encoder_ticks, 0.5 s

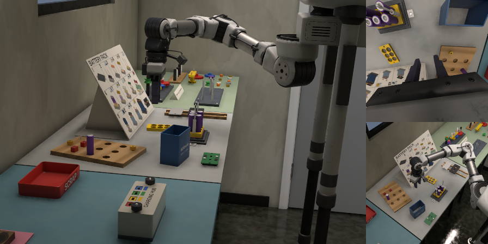R joints 48 104 -82 113 -74 92 -117, 673 78 160, -1 1 -100, -6 100 1, 34. Torso joints 589. Base. Camera 381 1662 548, 12 -95 -28, -99 -14 4
2599,3229,1120,3335,1211,3095,713,34,589,0,0,2048

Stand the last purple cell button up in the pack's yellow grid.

2342,3204,1037,3043,1155,3086,641,34,589,0,0,2048
